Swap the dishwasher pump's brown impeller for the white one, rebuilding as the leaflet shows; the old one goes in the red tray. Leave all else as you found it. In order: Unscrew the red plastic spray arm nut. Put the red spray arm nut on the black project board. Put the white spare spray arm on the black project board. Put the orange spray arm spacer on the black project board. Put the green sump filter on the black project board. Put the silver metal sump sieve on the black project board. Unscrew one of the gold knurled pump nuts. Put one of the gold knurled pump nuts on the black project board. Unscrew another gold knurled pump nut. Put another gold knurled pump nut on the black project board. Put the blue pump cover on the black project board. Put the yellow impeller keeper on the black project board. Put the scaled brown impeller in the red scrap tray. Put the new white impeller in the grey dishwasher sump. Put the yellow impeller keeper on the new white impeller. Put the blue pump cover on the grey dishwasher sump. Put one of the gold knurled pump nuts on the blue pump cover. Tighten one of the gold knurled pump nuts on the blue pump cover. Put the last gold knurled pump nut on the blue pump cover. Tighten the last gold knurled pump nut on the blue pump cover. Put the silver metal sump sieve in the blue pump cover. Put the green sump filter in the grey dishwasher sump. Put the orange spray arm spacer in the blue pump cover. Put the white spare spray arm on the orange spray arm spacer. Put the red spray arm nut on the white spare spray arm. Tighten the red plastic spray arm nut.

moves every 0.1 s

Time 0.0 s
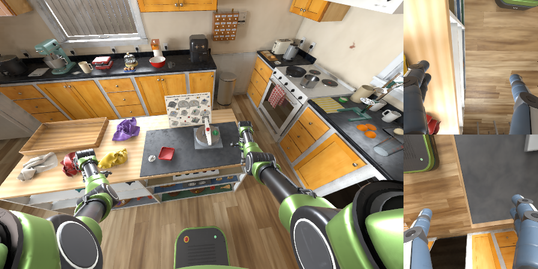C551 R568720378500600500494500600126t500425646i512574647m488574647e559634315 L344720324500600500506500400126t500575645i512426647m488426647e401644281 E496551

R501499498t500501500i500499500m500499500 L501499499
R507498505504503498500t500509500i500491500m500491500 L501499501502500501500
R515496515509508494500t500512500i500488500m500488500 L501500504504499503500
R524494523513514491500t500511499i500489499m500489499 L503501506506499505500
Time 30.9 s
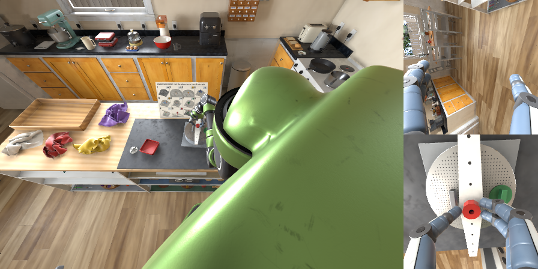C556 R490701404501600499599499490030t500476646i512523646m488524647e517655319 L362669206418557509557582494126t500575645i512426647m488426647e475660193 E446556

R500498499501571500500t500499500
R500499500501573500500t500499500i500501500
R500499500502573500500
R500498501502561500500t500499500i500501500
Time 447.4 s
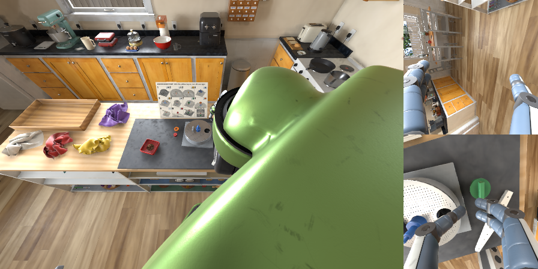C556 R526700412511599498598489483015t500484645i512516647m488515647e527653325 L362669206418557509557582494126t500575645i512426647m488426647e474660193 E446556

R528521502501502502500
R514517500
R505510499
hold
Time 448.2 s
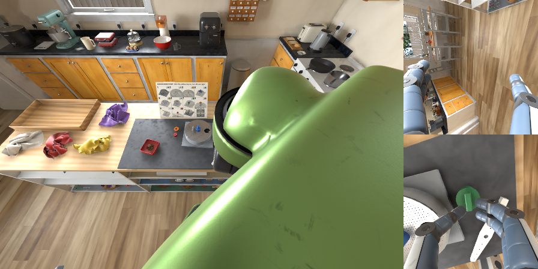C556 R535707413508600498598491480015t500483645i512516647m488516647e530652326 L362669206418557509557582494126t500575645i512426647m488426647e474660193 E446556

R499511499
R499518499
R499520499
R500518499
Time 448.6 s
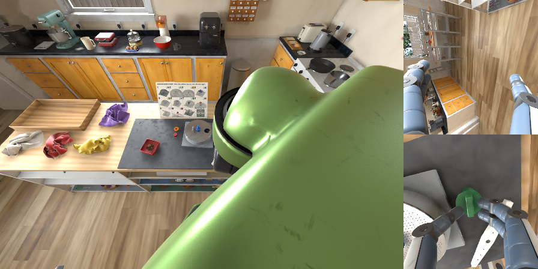C556 R535713413508600498598491480022t500480645i512519647m488519647e530652326 L362669206418557509557582494126t500575645i512426647m488426647e474660193 E446556

R500513499
R500507499
hold
R500500499501499500500
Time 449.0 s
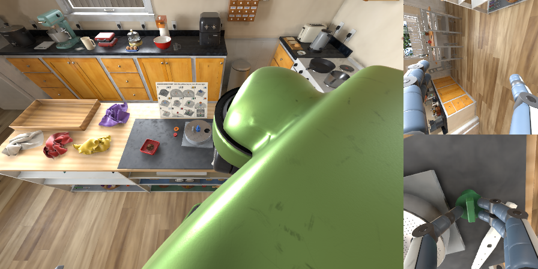C556 R535716413508600498598491480022t500480645i512519647m488519647e530652326 L362669206418557509557582494126t500575645i512426647m488426647e474660193 E446556

hold
R501499498
hold
Rt500505500i500494500m500494500
hold
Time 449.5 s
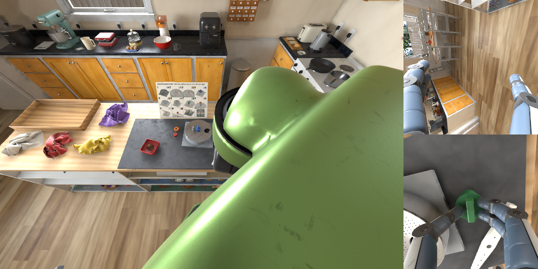C556 R535716413508600499598492481020t500481645i512518647m488518647e530652326 L362669206418557509557582494126t500575645i512426647m488426647e474660193 E446556

Rt500505500i500494499
Rt500505500i500494499m500494499
Rt500505500i500494500m500494500
Rt500499500i500498500
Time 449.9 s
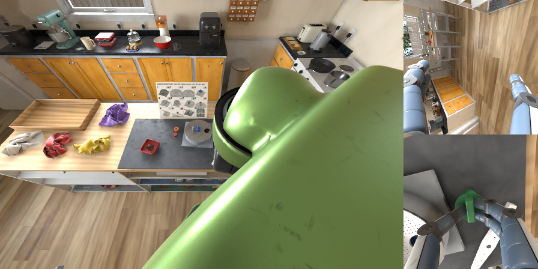C556 R535716413508600499598492481009t500486646i512512647m488512647e530652326 L362669206418557509557582494126t500575645i512426647m488426647e474660193 E446556

Rt500505497i500496498m500496498
Rt500512495i500492496m500492496
R500495499t500517492i500489495m500490495
R500488499
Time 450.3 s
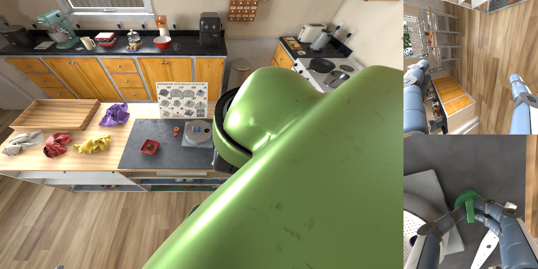C556 R535716413508600499598492481007t500487645i512511646m488511647e530652326 L362669206418557509557582494126t500575645i512426647m488426647e474660193 E446556

R499476498500499500500i500488495m500489495
R497462497500498500500t500514494m500488495
R489454494500496500500
R477453490500495500500
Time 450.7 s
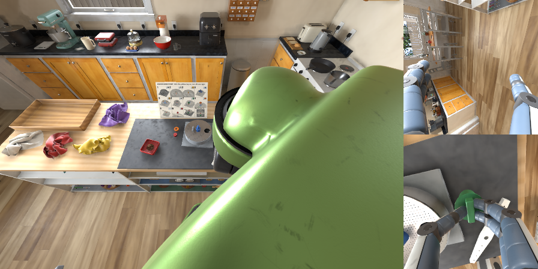C556 R534708413508600499598492482006t500487644i512511646m488511646e529652326 L362669206418557509557582494126t500575645i512426647m488426647e474660193 E446556

R463460485500495500500
R451470481499495500500
R446481479499495500500
R448491479499495500500
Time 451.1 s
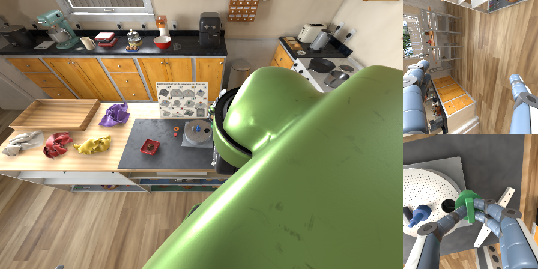C556 R522696409509600499599491488006t500487644i512511646m488511646e524654322 L362669206418557509557582494126t500575645i512426647m488426647e474660193 E446556

R458500483500496500500
R473508488500497501500
R486510494500498501500
R495508497
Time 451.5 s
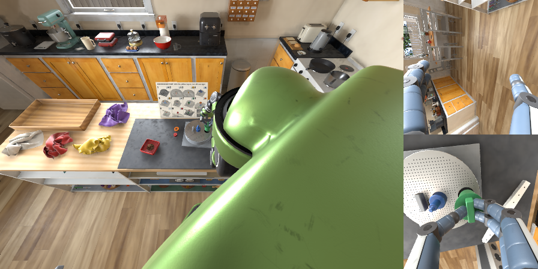C556 R509697404509600499599491493006t500487644i512511646m488511646e521656318 L362669206418557509557582494126t500575645i512426647m488426647e475660193 E446556

hold
hold
hold
hold
R500503500499500498500
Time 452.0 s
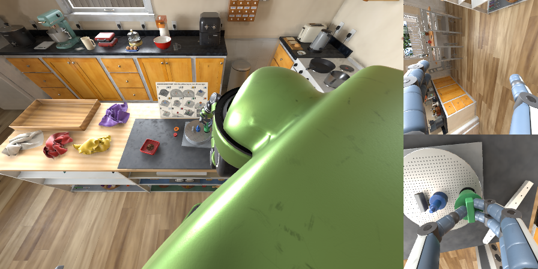C556 R508698404508600499599492493006t500487644i512511646m488511646e521656318 L362669206418557509557582494126t500575645i512426647m488426647e474660193 E446556

R500508500499500497500
R500513501499500497500
R501517500
R501518499
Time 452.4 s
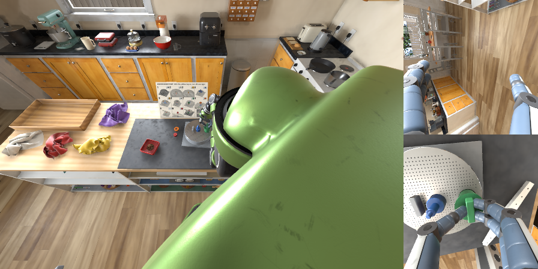C556 R508702404511599498599489493006t500487644i512511646m488511646e520656318 L362669206418557509557582494126t500575645i512426647m488426647e474660193 E446556

R501519498
R500519498
R500518499
R500516499
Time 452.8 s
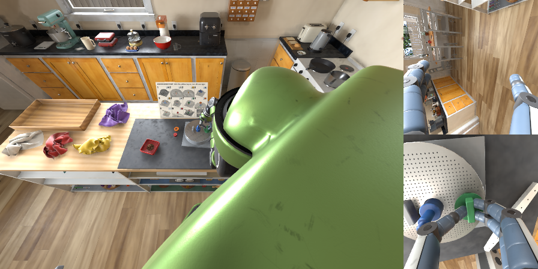C556 R508708404511599498599488493006t500487644i512511646m488511646e520656318 L362669206418557509557582494126t500575645i512426647m488426647e474660193 E446556

R500513499
R501509499
hold
hold
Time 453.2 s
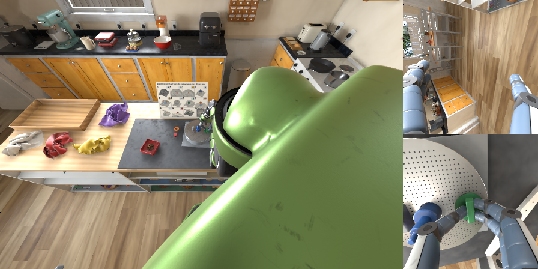C556 R508712404511599498599488493006t500487644i512511646m488511646e520656318 L362669206418557509557582494126t500575645i512426647m488426647e474660193 E446556

hold
Rt500510496i500491496m500490496
Rt500503499i500497499m500497499
R500499499t500499500i500501500m500501500
Rt500498500i500502500m500502500
Rt500497500i500503500m500503500
Rt500496500i500504500m500504500
Rt500486500i500513500m500513500
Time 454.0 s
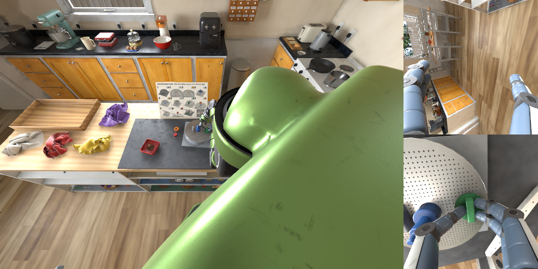C556 R508712404511599498599488493013t500484645i512515647m488515647e520656318 L362669206418557509557582494126t500575645i512426647m488426647e474660193 E446556

Rt500476500i500519500m500519500
Rt500475500
Rt500477500
R497500498t500481500
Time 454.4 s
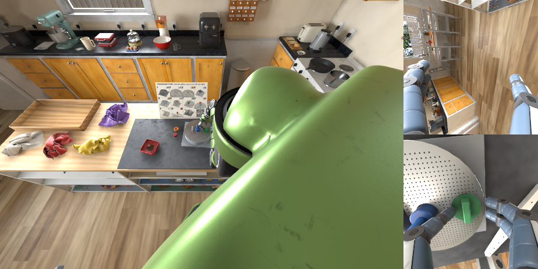C556 R509712404511599498599489493052t500463645i512532647m488532647e520656318 L361669206418557509557582494126t500575645i512426647m488426647e474661193 E446556

hold
hold
Rt500496500
Rt500499500
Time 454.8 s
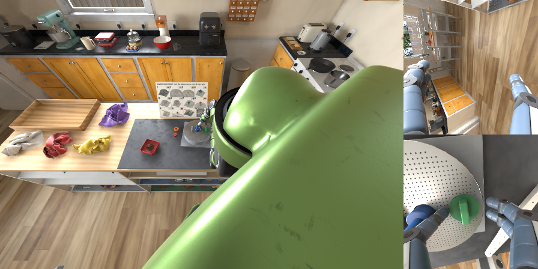C556 R509712404511599498599489493061t500455645i512533647m488533647e520656317 L362669206418557509557582494126t500575645i512426647m488426647e474661193 E446556

Rt500501500
Rt500502500
Rt500503500
Rt500503500
Rt500503500
Rt500503500
Rt500503500
hold
Rt500502500
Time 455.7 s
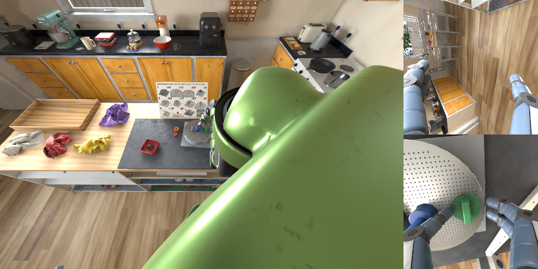C556 R508712404511599498599489493053t500463646i512533647m488533647e520656318 L362669206418557509557582494126t500575645i512426647m488426647e474660193 E446556

R500496499
R500489499
R500479499
R500465499t500501500
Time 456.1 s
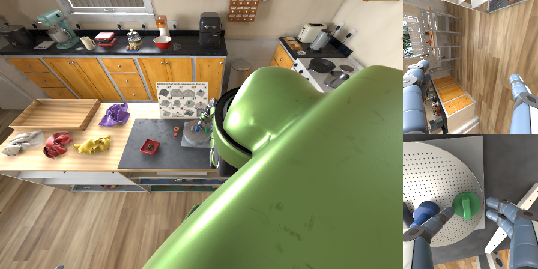C556 R508708404511599498599489493052t500464646i512533647m488533647e520656318 L362669206418557509557582494126t500575645i512426647m488426647e474660193 E446556

R499455499
R494452500500503501500
R486456502500506501500
R469470506500510502500
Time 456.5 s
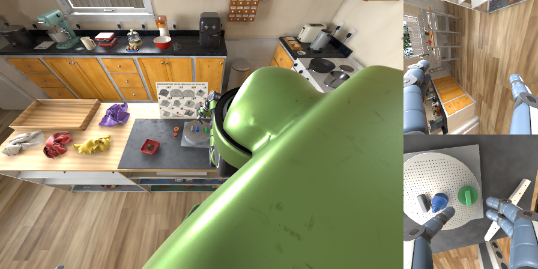C556 R506694405511599498599489489051t500465646i512533647m488533647e520656319 L362669206418557509557582494126t500575645i512426647m488426647e474660193 E446556

R453486509500512502500
R441501512500513503500
R436511513501514503500
R434517513502514503500
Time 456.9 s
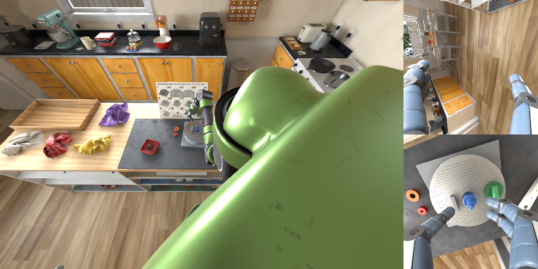C556 R487694409508600496596492475051t500465646i512533647m488533647e515654323 L362669206418557509557582494126t500575645i512426647m488426647e474660193 E446556

R434520512502515503500
R435522512502515503500
R435525512503515504500
R436527513503515503500
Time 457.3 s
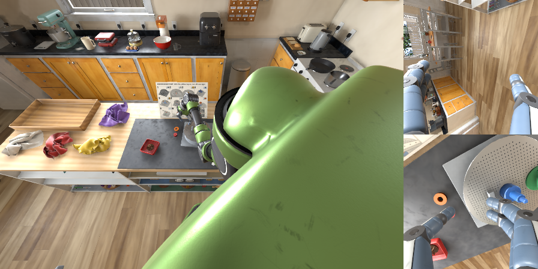C556 R465702413504600497591495459051t500465646i512533647m488534647e508652326 L362669206418557509557582494126t500575645i512426647m488426647e475660193 E446556

R438531512503514503500
R445535511503514503500
R455540508503513503500
R472538505503510502500
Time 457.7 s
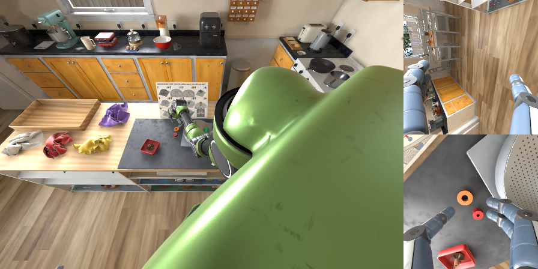C556 R448714417501600499583498445051t500465646i512533647m488534647e500647330 L362669206418557509557582494126t500575645i512426647m488426647e475660193 E446556

R486531502
R496519501502503501500
hold
R501503499
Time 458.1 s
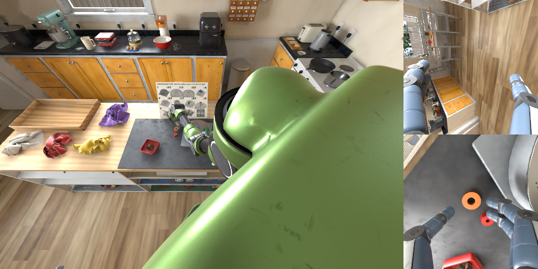C556 R445720418500600500581500442051t500465646i512533647m488534647e497646332 L362669206418557509557582494126t500575645i512426647m488426647e475660193 E446556

hold
hold
hold
R500505498
R500511498
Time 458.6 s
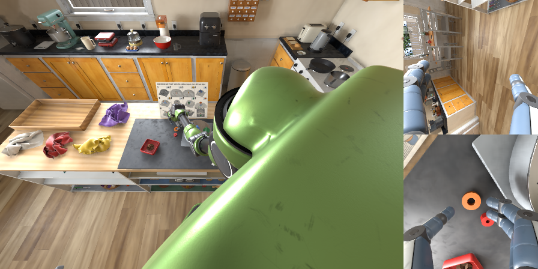C556 R445720418500600500581500442051t500465646i512533647m488534647e497646332 L362669206418557509557582494126t500575645i512426647m488426647e475660193 E446556

R500518498
R500521499
R501518499
R501513500
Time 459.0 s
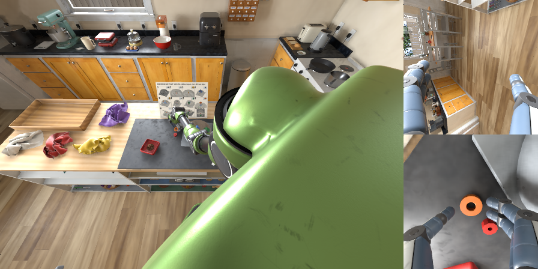C556 R445727418500600500581500442051t500465646i512533647m488534647e496644334 L362669206418557509557582494126t500575645i512426647m488426647e475660193 E446556

R501507499
hold
hold
hold
